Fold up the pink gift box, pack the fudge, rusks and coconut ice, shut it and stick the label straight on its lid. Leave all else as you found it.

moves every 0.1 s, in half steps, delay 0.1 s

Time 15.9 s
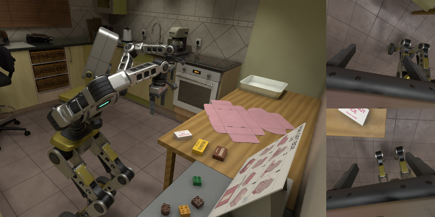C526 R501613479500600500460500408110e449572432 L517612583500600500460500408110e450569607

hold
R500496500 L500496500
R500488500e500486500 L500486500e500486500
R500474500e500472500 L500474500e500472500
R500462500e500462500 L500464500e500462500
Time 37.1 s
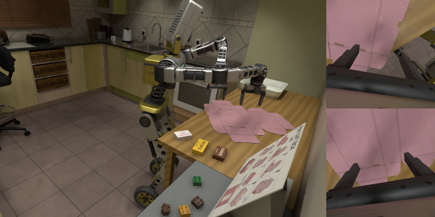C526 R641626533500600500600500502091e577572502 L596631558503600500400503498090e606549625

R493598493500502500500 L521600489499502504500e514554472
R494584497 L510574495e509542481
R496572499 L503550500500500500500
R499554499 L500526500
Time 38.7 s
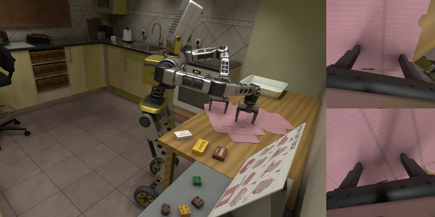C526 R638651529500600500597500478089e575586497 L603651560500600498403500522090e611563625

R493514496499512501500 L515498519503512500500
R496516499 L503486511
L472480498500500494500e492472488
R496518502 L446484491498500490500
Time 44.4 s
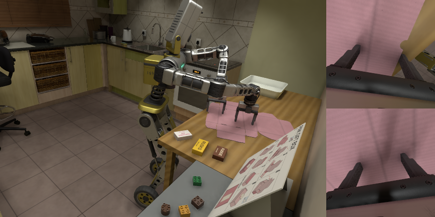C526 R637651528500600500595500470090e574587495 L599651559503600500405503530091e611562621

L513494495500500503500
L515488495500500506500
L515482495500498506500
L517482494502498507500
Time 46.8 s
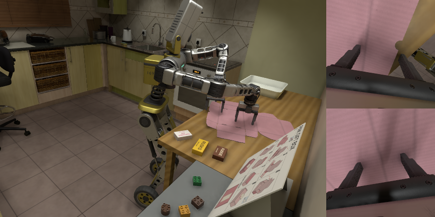C526 R637651528500600500595500470089e574587495 L597649559504600499405505530090e610560622

L521502495e499498499
L513488498500500500500
L514476497
L521470495
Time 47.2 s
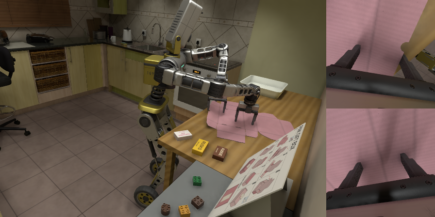C526 R637651528500600500595500470089e574587495 L600648559504600498405505530091e610560622

L529460492498500496500
L541454488498500493500
L552454485497500486500
L560462482495500482500
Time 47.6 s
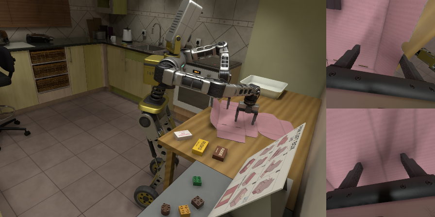C526 R637651528500600500595500470089e574587495 L605640557507600498405507531092e609557624

L561476480493500480500e493480496
L560488482493500480500
L556496483492500479500
L556502483493500480500
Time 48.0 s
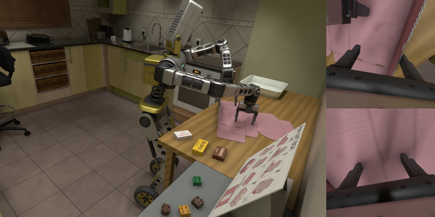C526 R637651528500600500595500470089e574587495 L618634553522597493407523530091e608553623

L556512483495500485500
L552520485497500489500
L542526487
L532530491
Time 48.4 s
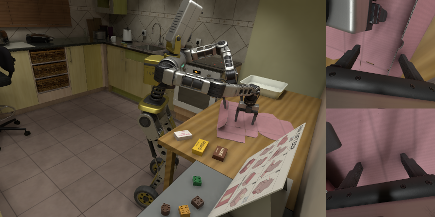C526 R637651528500600500595500470089e574587495 L626637550528596491409530529091e609555622

L527530492e502514486
L525536493
L525540493
L525544493
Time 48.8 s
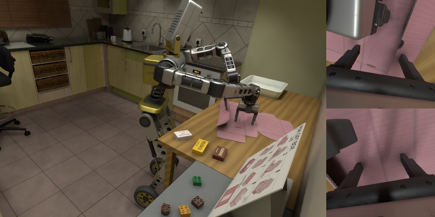C526 R637651528500600500596500470089e574587495 L628640550526596492408527530092e609557620

L524544495
hold
hold
hold
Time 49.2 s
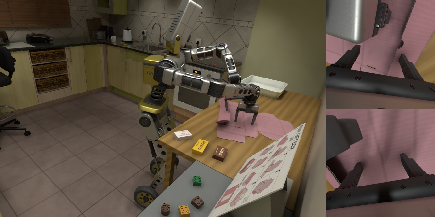C526 R637651528500600500596500470088e574587495 L628641549524597492408526530091e609559619

hold
hold
hold
hold
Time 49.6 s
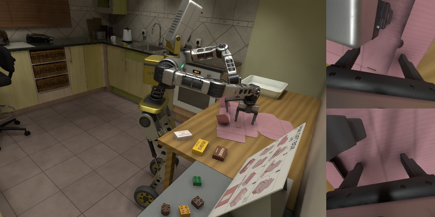C526 R637651528500600500596500470088e574587495 L629643549526596492408527530091e610560619

hold
L500492500
L486468506
L472458510
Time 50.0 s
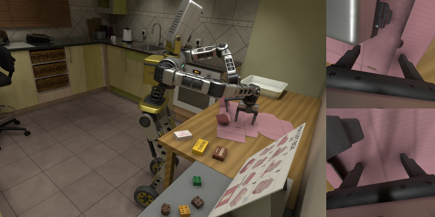C526 R637651528500600500596500470088e574587495 L628641549527596491409529530090e609559619

L461460513
L455470513e486460512
L454480515e488468508
L457492515
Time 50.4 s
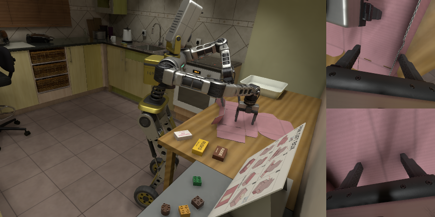C526 R637651528500600500596500470088e574587495 L619633552529595490409531529090e607551623

L465494517
L487466535
L515438555499496501500
L548452557489480501500
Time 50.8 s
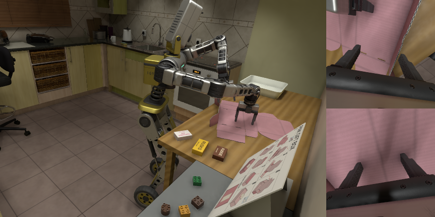C526 R637651528500600500596500470088e574587495 L614627559530595490409531529090e606547628

L575486552479460502500e496506575
L586506546473450503500e499518564
L587508541472446501505e498524558
L587510539469444501500e499528551
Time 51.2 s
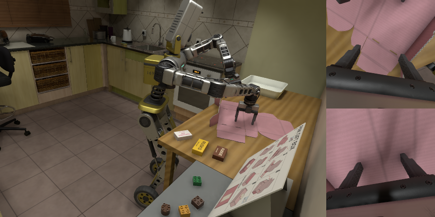C526 R637651528500600500596500470089e574587495 L629623570532593484405532495090e604547645

L588512531469444501504e502528537
L588518516469444501500e508528512
L589526497470444503504
L587530476470444503500
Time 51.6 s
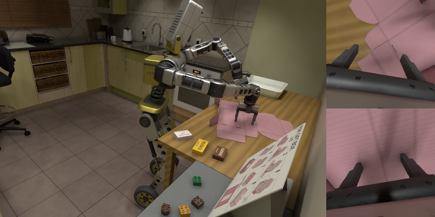C526 R637651528500600500596500470089e574587495 L648626575539589478417524449103e605553652

L582532464470444500505
L579534458470444500500
L580532457470446500500e520538440
L583534454473454500500e517540431
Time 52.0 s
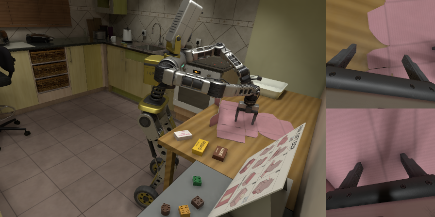C526 R637651528500600500596500470089e574587495 L666633568548585477446507416108e610562644

L586538454479464500500e515550421
L580548457489478501500
L566556463
L539554476
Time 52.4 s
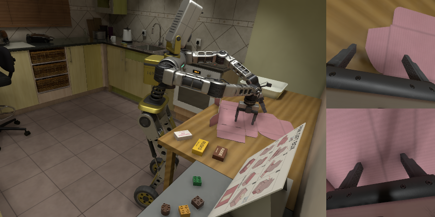C526 R637651528500600500596500470089e574587495 L684642559553582478468496406108e613573628

L514544488
L503526494
hold
hold
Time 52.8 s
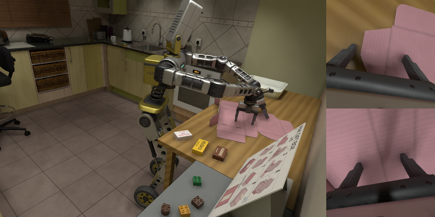C526 R637651528500600500596500470089e574587495 L687649557553582478467496406108e612581620

hold
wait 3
L500504500
hold
hold
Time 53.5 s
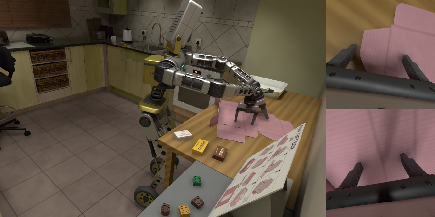C526 R637651528500600500596500470089e574587495 L687649557553582478467496406108e612581620

L503502500
hold
L501504496
L502508491
L501508484
L498508476
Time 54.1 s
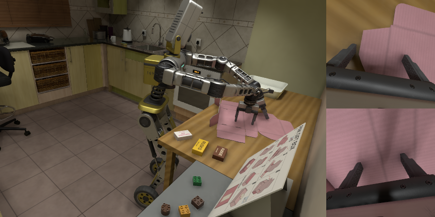C526 R637651528500600500596500470089e574587495 L687650556553582478467496406108e612582619

L495506473
hold
L495504485497502500500
L495500485500502500500
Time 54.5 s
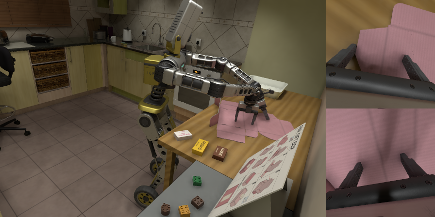C526 R637651528500600500596500470089e574587495 L687650555554582479468497405109e612582617

L496496483503502500500
L496490483504502498500
L495486482504504498500
L494486483504504498500
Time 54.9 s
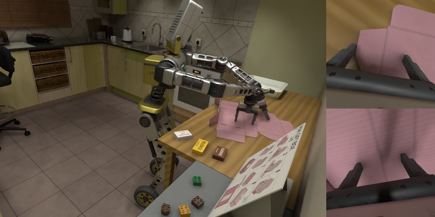C526 R637651528500600500595500470090e574587495 L687648554555582483468502405110e612582615

L495486482506502500500
L493486480506502500500
L493486478504502498500
L493490478506502497500
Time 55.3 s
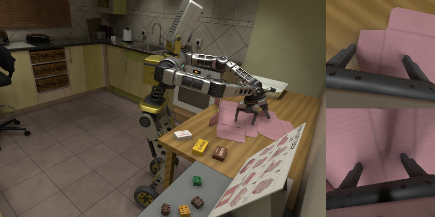C526 R637651528500600500595500470090e574587495 L686645553556582487468508406110e611580613

L492492476507502498500
L490492475506502500500
L494492486492500506500e499488504
L502492507468496514500e512486549
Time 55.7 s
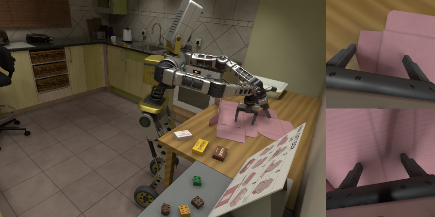C526 R637651528500600500595500470090e574587495 L686642551558581492468513406110e610578609

L507492522453492519500
L510490531449490521500
L513490533450490522500
L510492531451490521500
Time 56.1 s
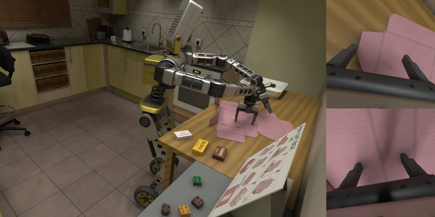C526 R637651528500600500595500470090e574587495 L687639556548582468475478406108e613577622

L507494525451490521500
L505494521451490521500
L505496518451490521500
L506498517453490519500
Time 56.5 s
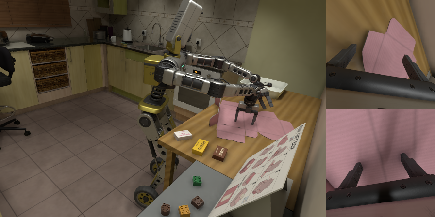C526 R637651528500600500595500470090e574587495 L688637561539572442488442420108e613585638

L508500518453488519500
L507500520451488521500e487546529
L508500518451490521500e484550518
L509502517453490519500e482556508
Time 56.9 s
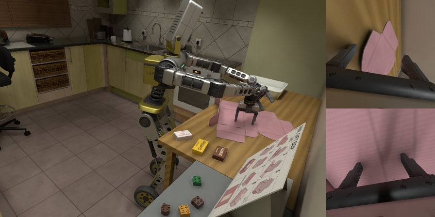C526 R637651528500600500595500470090e574587495 L689636565535552422505416446108e610595645

L506506511462492514500
L503504506
L501504499496500502500
hold
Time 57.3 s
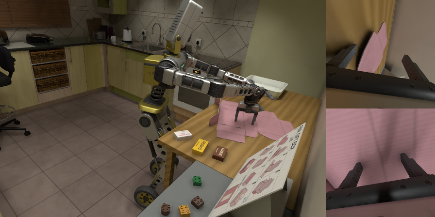C526 R637651528500600500595500470090e574587495 L690636568536537414514407465108e607604647

hold
R486496498 L501504493
R472474501e486480468 L502504489
R464472524e490476475 L501504487500500500503
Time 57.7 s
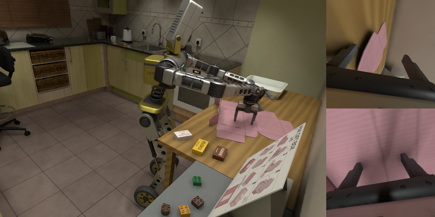C526 R635650528499600500596501471090e574587494 L690637568535538414514407465107e607604646

R458488551e497488492
R455500567e503498506
R459502566e503500508
R466526553e506512514
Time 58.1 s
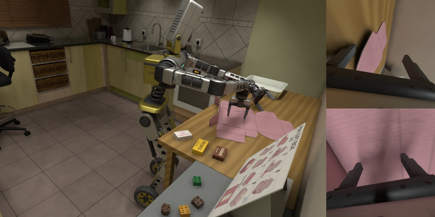C526 R626647539500600500596500471090e572583491 L690636567535537414514407465110e607604645

R476544535e505520513 L498506493
R487532518 L492506471
R496518507 L482506446
L477506430
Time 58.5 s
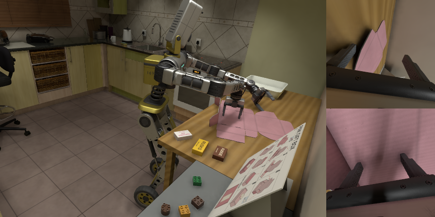C526 R622651545500600500596500471088e573585493 L689636562535538414514407465109e608604644

L476506429
L476506429
L473502432499506499500
L460492455495524490500e499510486
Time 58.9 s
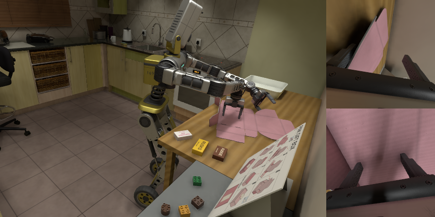C526 R622651545500600499596500471089e573585493 L685636551536539415514408464110e608604641

L447480481491546483500e496514496
L446468505491554481500
L447468514493554478500
L450478516492550473500
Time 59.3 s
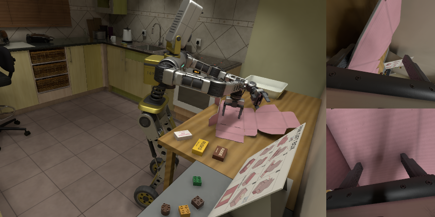C526 R622651545500600500596500471089e573585493 L674632548511532406490406467110e608605639

L453488519490548472500
L453492522490546469500
L453494522491544468500
L453498522491540465500
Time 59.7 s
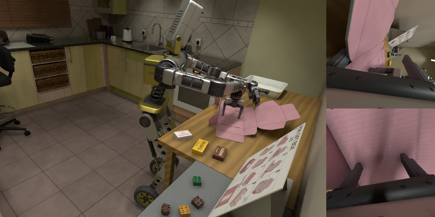C526 R622651545500600500596500471089e573585493 L664629553484526405458411482110e608606636

L451502523491534462500
L451504523490532461500
L453508522491532459500
L460514520493530461500e497500519
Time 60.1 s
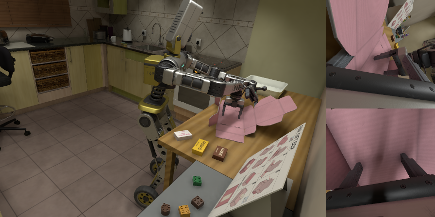C526 R622651545500600500596500471089e573585493 L655629558469526408431428502110e607607639

L464524519497528465493e499500513
L471530517497526468500e499500507
L475528515497524468483e499502507
L482524511498518466500
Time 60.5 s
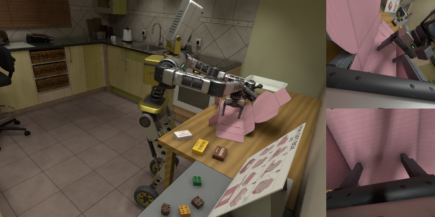C526 R622651545500600500596500471089e573585493 L649633561461532414415451520094e607608642

L487522505498512466486
L490522502498510466500
L493522502498508463484
L496522496498504463500
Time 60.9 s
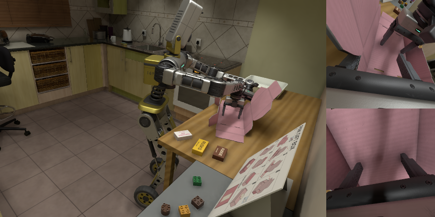C526 R622651545500600500596500471089e573585493 L646636562464540416407476529068e605609646

L502520491497500465474
L505514491497502473500
L507510493499502486478
L511504494500502494500
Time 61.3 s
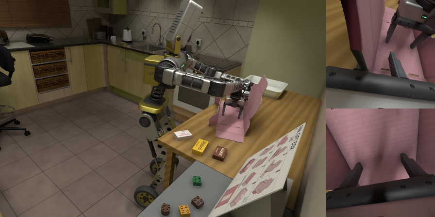C526 R622651545500600500596500471089e573585493 L647639561473545415405499531019e604611649

L508506494501502499481
hold
L503506497
hold
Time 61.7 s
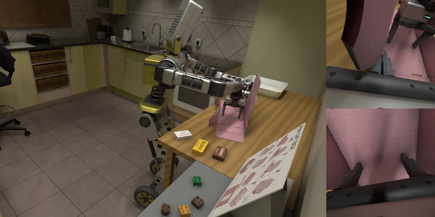C526 R622651545500600500596500471089e573585493 L648639561472545415405500532003e604610648

hold
R481478491500500500479
R463444475503504500460
R464444453510522504460
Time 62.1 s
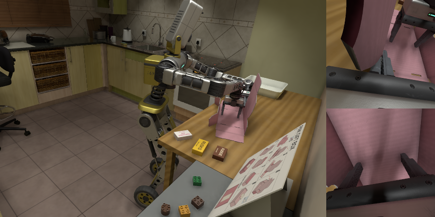C526 R618646543500600500595500470060e571583488 L648639561471545416405499532003e605610647

R468472443519538509470
R472492439523548513500e447508430
R477498439526554513480e445510433 Le499498504
R480500439526556513500e442512439 L501506499
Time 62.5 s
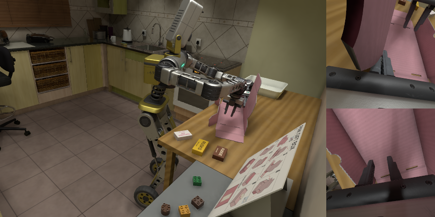C526 R612642532495599515582512445017e563583477 L648639560471545416405499532003e604609647

R479500440528554514487
R480498441528554514500
R482502440526554513500
R485502440525554514500
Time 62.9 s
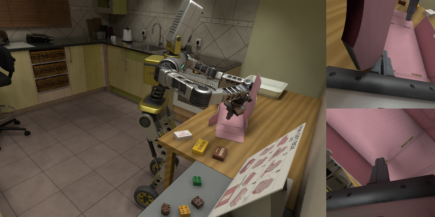C526 R608642519496593537551533421000e549586464 L648639560471545415405499532003e605610647

R489502438525554514500
R494500438526554513500
R497500438526554513500
R500502438526554513500e445498480
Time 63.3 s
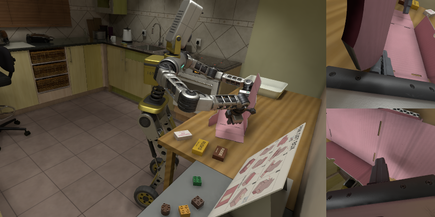C526 R605642505506584554512553416000e535589456 L648639560471545415405499532003e605610647

R504502436525552512500e454500485
R518500430520540510500e476506494
R538504426515528508500e512510505
R572506439506514503500e559512521
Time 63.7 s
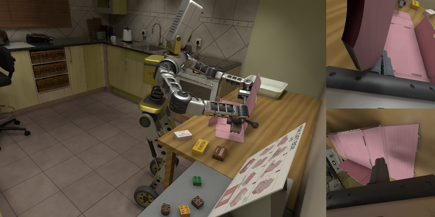C526 R608642490519575563480566428000e526590453 L648639560471545415405500532003e605610647

R596508466e597510540
R595506514
R572504552497500500500
R519502550489500498500
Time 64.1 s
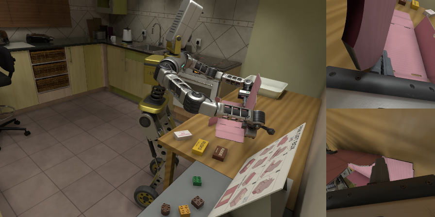C526 R626643487521574564476567430000e542592460 L648639560471545415405499532003e605610647

R473500532477500493500
R454500526471502493500
R458500532467502494500
R467502543464502497500
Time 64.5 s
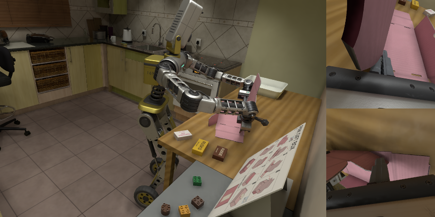C526 R622643495525583550478555420000e538590458 L648639560471545415405500532003e605610647

R474502549462504497500e504464498
R482500549460506499500
R488500546462508497500
R496500543469506499500
